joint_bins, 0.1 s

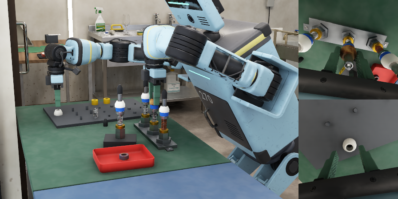R joints 125 40 -90 62 -89 94 -151, 643 -355 65, 0 0 -100, 12 99 0, 46. L joints 146 14 -93 116 114 -83 99, 349 -2 137, -1 1 -100, 1 100 1, 34. Torso joints 352. Base. Camera 882 1385 531, -34 -91 -25, -94 35 1

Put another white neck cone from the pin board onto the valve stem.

126 128 128 128 127 125 128 106 132 129 134 123 135 121 125 1 128 128 128 128
